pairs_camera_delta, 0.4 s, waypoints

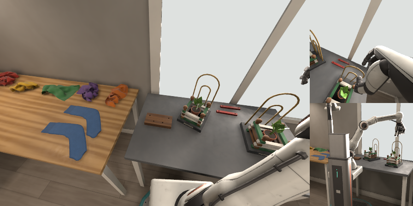R 647 -61 522, -16 68 72, 26 -67 69, 30, tips 22 31 157, 23 102 158, 9 62 106, -14 57 94, -30 55 84. Base. Camera 689, 0 -71 -70

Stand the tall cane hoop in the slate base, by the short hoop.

position x=-18 y=+32 z=-57 rotation rx=-0.2 ry=-0.2 rz=+0.2 grip=+1 thumb thumb_x=+0 thumb_y=+0 thumb_z=+0 index index_x=+0 index_y=+0 index_z=+0 middle middle_x=+0 middle_y=+0 middle_z=+0 ring ring_x=+0 ring_y=+0 ring_z=+0 little little_x=+0 little_y=+0 little_z=+0 | base forward=+0 left=+0 turn_left=+0.0
